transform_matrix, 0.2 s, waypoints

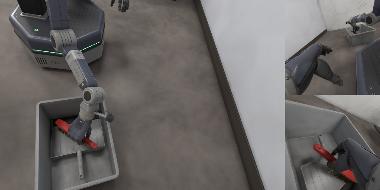R 251 -714 126, 8 -8 -99, -56 -83 2, 8, tips 15 29 124, 16 59 126, 7 45 62, -10 43 56, -22 42 51. L 321 52 319, -21 -47 -86, -50 80 -32, 96, tips 15 12 123, 21 -106 124, 4 -106 125, -13 -107 122, -28 -104 102. Camera 363 -951 921, 16 53 -83, 98 0 19
right matrix: 0.828 -0.555 0.083 0.251 -0.549 -0.831 -0.085 -0.714 0.116 0.025 -0.993 0.126; gripper: 0.008; thumb: 0.015 0.029 0.124; index: 0.016 0.059 0.126; middle: 0.007 0.045 0.062; ring: -0.010 0.043 0.056; little: -0.022 0.042 0.051
left matrix: -0.839 -0.504 -0.205 0.321 -0.366 0.802 -0.473 0.052 0.403 -0.321 -0.857 0.319; gripper: 0.096; thumb: 0.015 0.012 0.123; index: 0.021 -0.106 0.124; middle: 0.004 -0.106 0.125; ring: -0.013 -0.107 0.122; little: -0.028 -0.104 0.102

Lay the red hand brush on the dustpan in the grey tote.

right matrix: 0.823 -0.549 0.143 0.261 -0.536 -0.835 -0.125 -0.720 0.189 0.026 -0.982 0.106; gripper: 0.000; thumb: 0.019 0.060 0.112; index: 0.021 0.029 0.111; ring: -0.010 0.043 0.055; little: -0.021 0.041 0.052
left matrix: -0.839 -0.504 -0.205 0.321 -0.365 0.801 -0.474 0.052 0.403 -0.323 -0.857 0.319
